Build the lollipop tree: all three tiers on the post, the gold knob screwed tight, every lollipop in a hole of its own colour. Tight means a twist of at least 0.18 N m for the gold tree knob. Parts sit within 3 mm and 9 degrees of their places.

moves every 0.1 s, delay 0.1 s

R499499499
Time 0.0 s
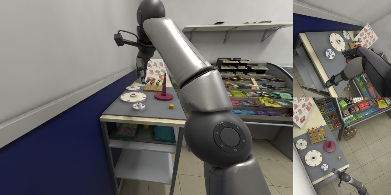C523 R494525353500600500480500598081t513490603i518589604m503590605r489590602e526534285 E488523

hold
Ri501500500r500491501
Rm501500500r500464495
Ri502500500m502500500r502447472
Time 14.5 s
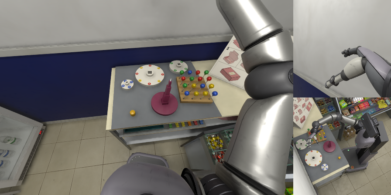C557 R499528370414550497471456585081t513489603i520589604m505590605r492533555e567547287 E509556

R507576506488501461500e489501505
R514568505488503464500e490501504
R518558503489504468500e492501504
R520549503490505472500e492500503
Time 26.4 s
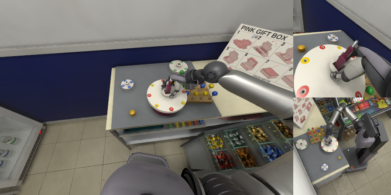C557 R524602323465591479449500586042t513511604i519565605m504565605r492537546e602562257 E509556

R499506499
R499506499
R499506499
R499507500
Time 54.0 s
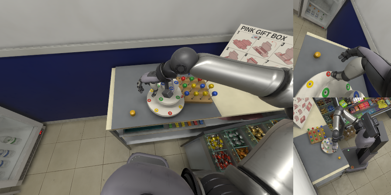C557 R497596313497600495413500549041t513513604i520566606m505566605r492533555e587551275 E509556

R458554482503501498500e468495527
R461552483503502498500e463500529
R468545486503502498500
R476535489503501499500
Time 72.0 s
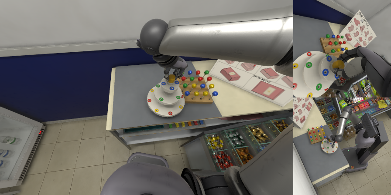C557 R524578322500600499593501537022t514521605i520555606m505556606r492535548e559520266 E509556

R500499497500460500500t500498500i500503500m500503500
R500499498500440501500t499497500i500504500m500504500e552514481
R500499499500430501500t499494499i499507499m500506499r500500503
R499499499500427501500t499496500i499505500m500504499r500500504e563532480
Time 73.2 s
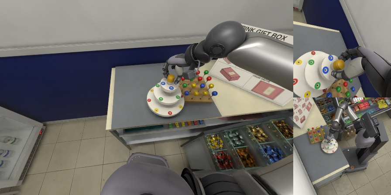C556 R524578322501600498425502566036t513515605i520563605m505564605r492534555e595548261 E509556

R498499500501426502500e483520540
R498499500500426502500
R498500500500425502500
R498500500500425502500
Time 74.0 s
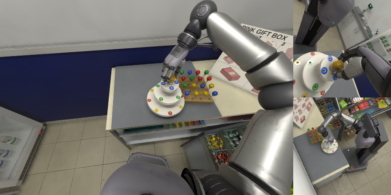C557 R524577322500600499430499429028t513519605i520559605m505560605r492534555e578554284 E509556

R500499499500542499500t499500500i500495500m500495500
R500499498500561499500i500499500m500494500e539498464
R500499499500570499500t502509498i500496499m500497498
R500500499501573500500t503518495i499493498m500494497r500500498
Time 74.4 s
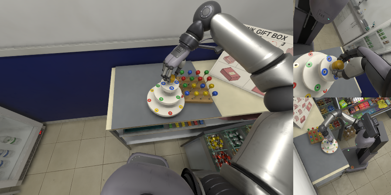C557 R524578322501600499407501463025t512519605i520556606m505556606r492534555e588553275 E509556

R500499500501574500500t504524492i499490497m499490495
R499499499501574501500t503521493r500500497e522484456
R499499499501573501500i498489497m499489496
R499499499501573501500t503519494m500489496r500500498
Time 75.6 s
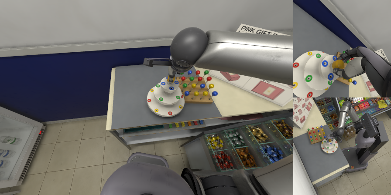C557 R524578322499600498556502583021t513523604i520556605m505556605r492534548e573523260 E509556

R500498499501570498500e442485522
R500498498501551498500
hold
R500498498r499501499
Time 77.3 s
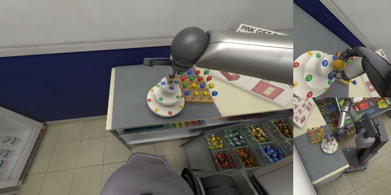C556 R524578322499600498507502600036t513515605i520563605m505563605r492533552e585531257 E509556

R500499500501426500500
R500499501501427501500r500500502e525543507
R500499501501427501500
R499499501501426502500
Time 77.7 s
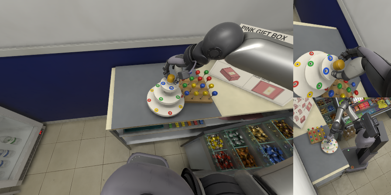C556 R524578322501600498425502567036t513515605i520563605m505563605r492533555e595545258 E509556

R499499501501426502500e493526534
R498499501501425502500
R498499500501425502500
R498499500500425502500
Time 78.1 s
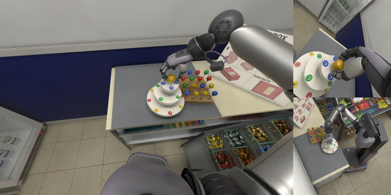C557 R524577322501600499400501501036t513515605i520563605m505563605r492533555e591552270 E509556

R498499500500426502500e460508546
R498499500500430502500t500505500i500495500m500495500
R499500499500449501500
R499500499500475500500t500505500i500495500m500494500
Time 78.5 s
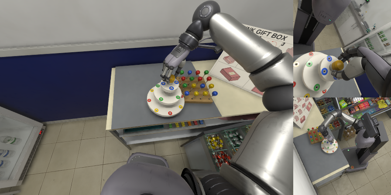C557 R524578322500600499427499432029t513518605i520560605m505560606r492533555e579554283 E509556

R499499498500512499500t500504500i500494500m500494500
R500499498500542499500t500499500i500495500m500494500e527500477
R500499498500561499500t500499500i500494500m500499500
R500499499501570500500t501506499i499498499m500497498
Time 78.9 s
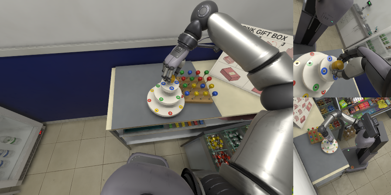C557 R524577322501600499411501454025t512518605i521554606m505556606r492533555e584553278 E509556

R500500500501573500500t501514497i499495498m500493497r500500498
R500500501501574500500t502521494i498491497m499488496e530489454
R500499500501574501500t502520494i498489497m499487495r500500497
R499499500501574501500t501519494
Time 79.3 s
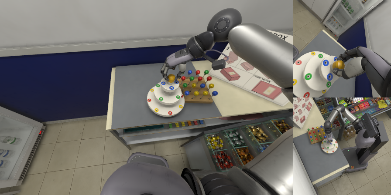C556 R524578322502600499405502533021t513523604i520554605m505557606r492534553e594550264 E509556

R500499500501573501500i498489496r500500498e502473469
R500499500501573500500r500500498
R500499500502574500500t500518494r500500498e480461488
R501499500502574499500
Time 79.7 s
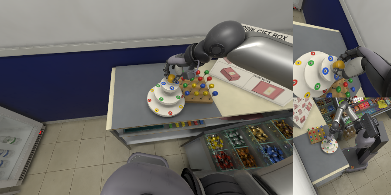C557 R524578322501600497458503591020t513523604i520554605m505557606r492534551e593540256 E509556

R501498499502574499500r500501498
R502498499502574499500e448454510
R502498499502575499500
R502498498502575498500r500501498e437466518
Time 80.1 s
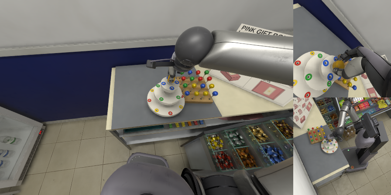C557 R524578322499600498537503593020t514523604i520554605m505557606r492535549e578525258 E509556

R502498498502575498500
R501498497501571498500t499514496i499492498m500490496e440484521
R501498497501552498500t499505499i500497499m500497499r500500501
R500498497501527498500t500499500i500501500m500501500r500499501
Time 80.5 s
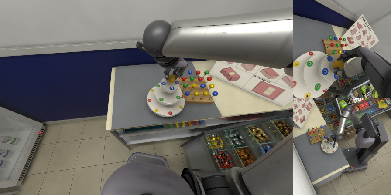C557 R524578322499600499591501541021t514522604i520555605m505557606r492535547e560519264 E509556

R500498497500491499500t500498500i500502500m500502500
R500499497500460500500t500497500i499503500m500503500e533506487
R500499497500440501500t499496500i499504500m500504500
R500499498500430501500t499495500i499506500m500505500r500500503e563523480
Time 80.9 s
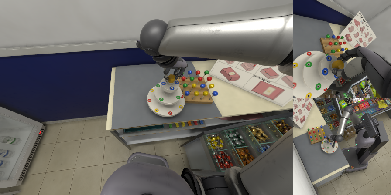C557 R524578322500600499577501564029t514519604i520559605m505560606r492534548e566520262 E509556

R499499499500427501500i500505500r500499505
R499499500501427500500t499498500m500502499r500499505
R499499500501427500500r500500504e557546487
R499499500501427500500
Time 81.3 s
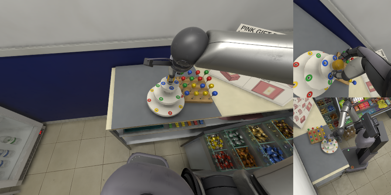C556 R523578322500600498497502600036t513515604i520564605m505564605r492534554e585530257 E509556

R500500500501426501500
R500499501501426501500r500500501
R500499501501426501500e515538516
R499499501501426501500
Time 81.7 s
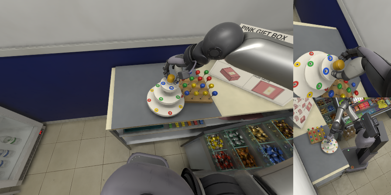C556 R524577322501600498432502573037t513515604i520564605m505564605r492534555e595544258 E509556

R499500501501426502500
R499499500500426502500e484520540
R499499500500426502500
R498499500500425502500
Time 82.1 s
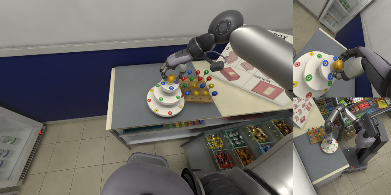C557 R524578322501600499400501491037t513515604i520564605m505564605r492534555e591551270 E509556

R498499500500425502500e460509546
R498499499500429502500t500504500i500496500m500496500
R498499499500449501500t500505500i500495500
R499500499500476501500t500505500i500495500m500496500
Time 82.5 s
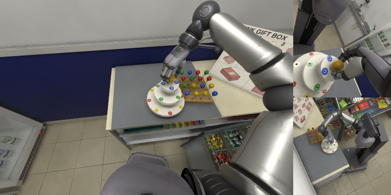C557 R524578322500600499427500431031t513518604i520561605m505561605r492534555e579554283 E509556

R499499499500512500500t500504500i500495500m500496500
R500499498500542499500t499499500i500495500m500496500e527499477
R500499498500561499500i500495500m500496500
R499499498500570499500i500499500m500495500
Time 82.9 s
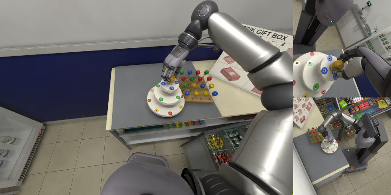C557 R524577322501600499407501463026t512518605i520555606m505557605r492534555e584553278 E509556

R499499500501572500500t501506499i500498499m500498499
R499500501501573500500t501514497i499494498m500495498r500500498e530489454
R500500501501574500500t502521494i499490497m500491496
R499499500501574501500t502519494i498489497m500489496r500500497
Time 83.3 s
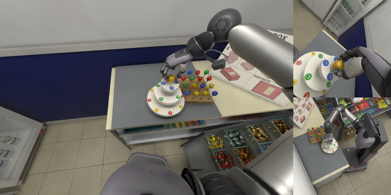C556 R524578322502600498405502533021t513523604i520555605m505557605r492534554e594549264 E509556

R499499500502573501500t501519494i498488496m499488495e502473469
R499499500502573500500r500500498
R500499500502573500500t502518494r500500498
R501498500502574499500m500488496r500500498e467455496
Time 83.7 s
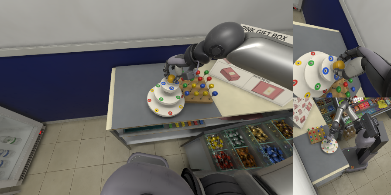C557 R523578322500600498458502591020t510523604i520554605m505557605r492534551e593539256 E509556

R502498500502574499500
R502498500502572499500t506518494i498490497r500500498
R500499499500486500500
Rt510519494m498486494r500501498
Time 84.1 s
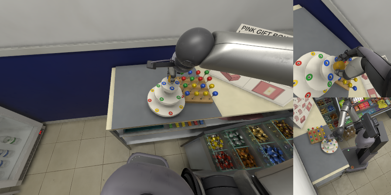C557 R523578322500600497523502597020t506523603i520552605m507559606r492534549e582527257 E509556

hold
hold
Rt505519494m499488496r500501499
R498499499500499499500t504525491i498486495m499486495
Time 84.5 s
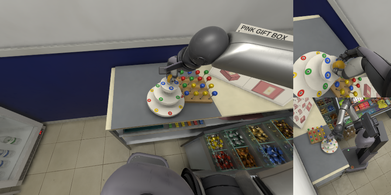C557 R523578322500600498485502599020t514523604i520554605m505557605r492535548e588533255 E509556

R499500499500506499500t504531487i497483494m499483493r500501499e498498502
R499500499500512499500t504531486i497483493
R499501499500516499500t504532485i497482493m500481492
R500501499500518499500
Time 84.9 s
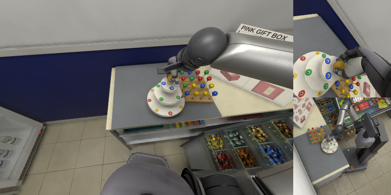C557 R523578322500600498494502600019t511524604i520553605m504557605r492536547e587532256 E509556

R500501499500518499500
R500502499500518499500t508532485
R500502499500519499500
R501502498499519500500
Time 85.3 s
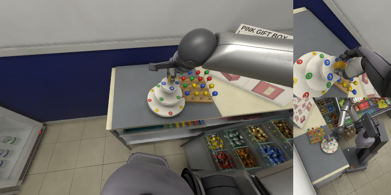C557 R523578322500600499516501599018t508524604i520551605m505558606r492536547e583528256 E509556

R501502498499519499500e486491505
R501502498499518499500t513532485i497485494m500478490
R500499499500498500500
hold
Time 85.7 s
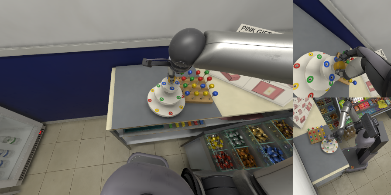C557 R523578322500600498526502596018t507524604i521551605m511557605r492536547e579525257 E509556

Rt515532485
hold
Rt514533484
R499500499500501500500t515533484m493478489
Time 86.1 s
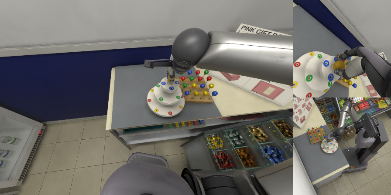C557 R523578322500600499521501598018t509524604i521551605m511557605r492536547e581527257 E509556

R499500499500506500500
R498501499500511500500
R498501499500515499500
R498501499500517499500t516534483
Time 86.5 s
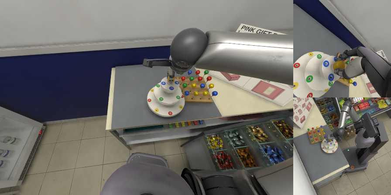C557 R523578322499600499532501595018t508524604i521551605m510558605r492536547e579525257 E509556

R499502499500515499500
R499499499500496500500
Rt518534483m494476489
hold
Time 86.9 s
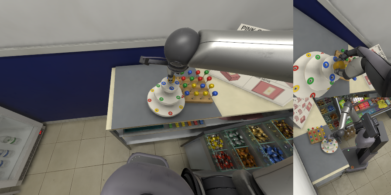C557 R523578322499600499532501595019t509524604i521551605m508558605r492536547e578524257 E509556

hold
Rt517534482m499479490
Rt510520493i498491497m500488496
R499499499t501502500i500499500m500499500
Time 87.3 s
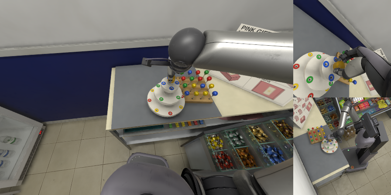C557 R523578322499600499529501596019t511523604i521552605m505558606r492536547e579525257 E509556

R498494499t499499500i500501500m500501500
R498486499t500498500i500502500m500502500
R501475501500498500500t501497499i500503499m500503499
R504464504500491500500t501493499i500508499m500506499r500499502e508503494
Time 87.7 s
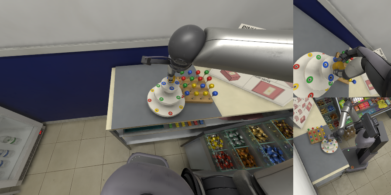C557 R523573322500600499529501596026t511520604i521555605m505561606r492536547e578524256 E509556

R510466511500484500500t501494500i500508500m500505500r500499504e515510497
R520479522500479500500t501497501i499506501m500501500r500498505
R527496530501477500500t501500501m500498500r500499505
R531513534501476500500r500499504
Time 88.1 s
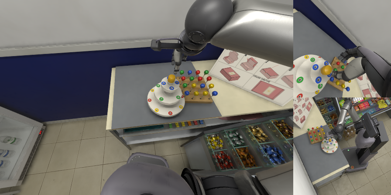C556 R528567328499600499510502599036t511515604i520563606m505564605r492534552e584529256 E509556

R532525535501476500500t501501500r500500503
R531532534501476500500
R530536533501476500500r500500501
R529538532501476499500e516535513
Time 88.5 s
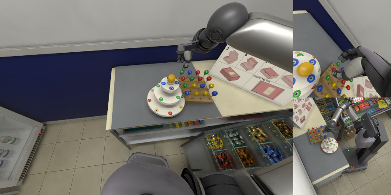C557 R538575339499600499483501599034t512516605i520563606m505563605r492534555e591539259 E509556

R527541530501476499500
R525543527500476500500
R522544524501476500500
R518546519501476500500
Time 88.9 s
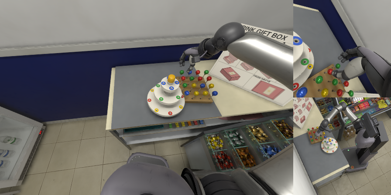C557 R547589348500600499457501591034t512516604i520563606m505563605r492534555e594549263 E509556

R514544515501478500500
R508537509501482499500
R504527505501487499500
hold
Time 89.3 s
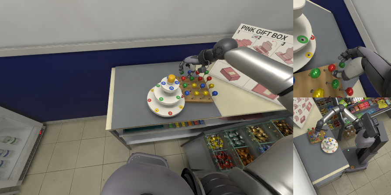C557 R551602352500600500439500579034t512516604i520563606m505563605r492534555e595556267 E509556

hold
R499501499500499500500
hold
hold
R499506499502500500500
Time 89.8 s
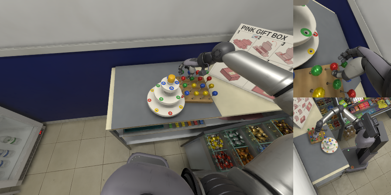C557 R551603352500600500437500578034t512516604i520563606m505563605r492534555e595557267 E509556

R499512499504500499500
R499515499
R499514500t500504500i500494500m500495500
R499510500t500505500
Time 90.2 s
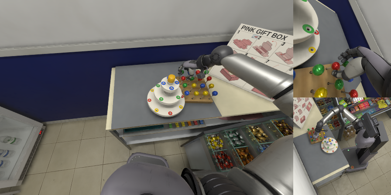C557 R551608352501600503437498577032t512517605i520561606m505562605r492534555e596558266 E509556

R499506500t500505500i500493500m500495500
Rt500504500i500493500m500495500
R499501499t500504500i500493500m500495500
Rt500499500i500498500m500495500
